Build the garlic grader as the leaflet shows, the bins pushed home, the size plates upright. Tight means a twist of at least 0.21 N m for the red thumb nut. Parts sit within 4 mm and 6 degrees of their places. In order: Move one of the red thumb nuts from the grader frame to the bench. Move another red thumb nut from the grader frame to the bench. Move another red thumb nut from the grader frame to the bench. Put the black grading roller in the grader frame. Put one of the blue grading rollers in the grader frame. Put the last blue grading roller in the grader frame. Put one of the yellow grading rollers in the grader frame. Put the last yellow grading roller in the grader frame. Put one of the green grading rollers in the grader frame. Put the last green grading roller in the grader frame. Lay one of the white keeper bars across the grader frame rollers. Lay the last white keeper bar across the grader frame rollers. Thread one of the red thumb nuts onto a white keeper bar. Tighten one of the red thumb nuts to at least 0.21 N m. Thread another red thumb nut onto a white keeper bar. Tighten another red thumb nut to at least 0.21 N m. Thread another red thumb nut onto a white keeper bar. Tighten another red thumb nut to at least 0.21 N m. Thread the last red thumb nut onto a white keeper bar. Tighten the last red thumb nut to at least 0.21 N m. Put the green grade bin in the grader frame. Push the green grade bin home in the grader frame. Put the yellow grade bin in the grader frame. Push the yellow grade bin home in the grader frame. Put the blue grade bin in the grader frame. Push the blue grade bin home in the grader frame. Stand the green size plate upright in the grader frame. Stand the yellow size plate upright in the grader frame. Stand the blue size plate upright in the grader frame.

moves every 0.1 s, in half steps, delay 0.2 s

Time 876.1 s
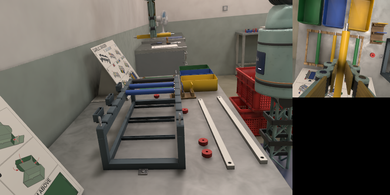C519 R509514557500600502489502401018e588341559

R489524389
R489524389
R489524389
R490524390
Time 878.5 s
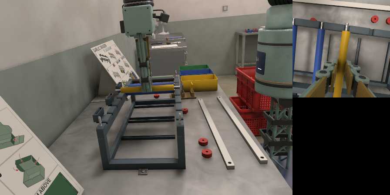C519 R497547433500600501489501401018e568383483

hold
R500514500
R500528500
R499534498
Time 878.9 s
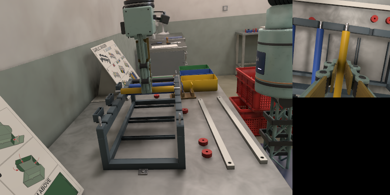C519 R497548433500600500489500401018e568383483

R500526500
R500516500
R500508500500500500513
hold
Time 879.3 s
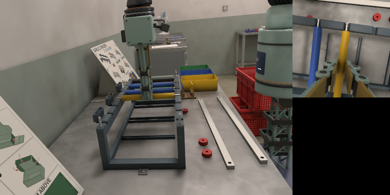C519 R497554433500600500489500401018e566387481

R500500500
hold
hold
hold
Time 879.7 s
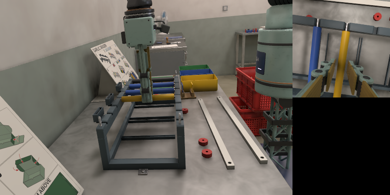C519 R497555433500600500489500401032e566388481

R500478500
R501458504
R504450534
R507464566500500500500
R509480594
